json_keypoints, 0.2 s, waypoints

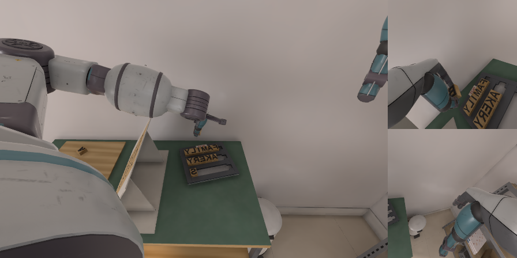R 596 76 1374, 0 0 -100, 100 0 0, 119, tips 21 -14 152, 30 130 154, 6 130 155. L 586 527 1020, 2 24 -97, -80 -58 -16, 20, tips 22 -30 153, 23 -85 154, 9 -56 78. Base. Camera 153 65 1493, 53 60 -60, 75 -66 0
{"right": {"points": [595.9, 76.8, 1494.2, 526.7, 76.3, 1374.0, 665.7, 76.2, 1374.4], "thumb": [21.3, -13.6, 151.9], "index": [29.9, 129.6, 153.6], "middle": [5.7, 130.3, 154.5]}, "left": {"points": [583.1, 498.2, 1136.1, 569.8, 515.7, 1016.4, 601.6, 538.6, 1022.8], "thumb": [21.8, -30.5, 153.0], "index": [22.5, -85.1, 154.3], "middle": [9.1, -56.1, 78.4]}, "base": [0.0, 0.0, 0.000]}

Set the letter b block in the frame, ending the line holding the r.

{"right": {"points": [596.7, 76.2, 1493.6, 527.4, 75.9, 1373.5, 666.4, 75.9, 1373.8], "thumb": [21.2, -13.5, 151.9], "middle": [5.7, 130.2, 154.5]}, "left": {"points": [618.2, 479.3, 1101.7, 602.2, 495.7, 983.3, 619.9, 512.2, 985.7], "thumb": [23.4, -45.9, 149.8], "index": [24.9, -69.5, 150.5], "middle": [9.1, -56.1, 78.3]}}
